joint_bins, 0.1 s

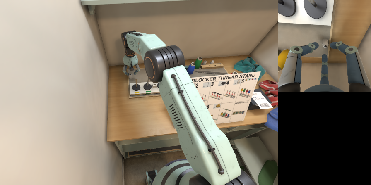R joints -15 60 48 -1 64 -47, 668 178 89, 5 2 -100, 48 88 4, 38, tips 0 -28 147, 23 13 147, -23 13 147. Torso joints 315. Base. Camera 41 201 707, 58 -7 -81, -12 -99 0

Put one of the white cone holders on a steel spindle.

128 131 123 128 130 126 70 128 128 128 128 128 128 128 128 128 128 128 128 128
